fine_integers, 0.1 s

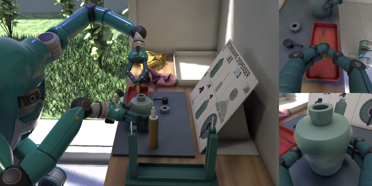R 559 63 68, 63 68 -38, 73 -68 -1, 78, tips 0 -50 145, 12 45 146, -12 46 147. L 478 283 94, 18 -73 -66, -97 -24 1, 3, tips 0 11 146, 12 -4 145, -12 -13 146. Base. Camera 857 -875 651, -27 85 -45, 96 30 -2
55921,6257,6766,-21030,-9050,-14114,7798,0,-4962,14500,1152,4533,14571,-1151,4559,14659,47750,28304,9420,19548,-15198,8734,328,0,1144,14568,1151,-446,14482,-1152,-1341,14643,0,0,0

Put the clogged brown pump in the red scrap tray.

55891,6155,6458,-21170,-9029,-14107,6316,0,-1864,14098,1152,2138,14147,-1151,2164,14361,47687,28432,7420,19467,-15272,8698,0,0,704,14392,1151,-484,14496,-1152,-576,14355,0,8,1
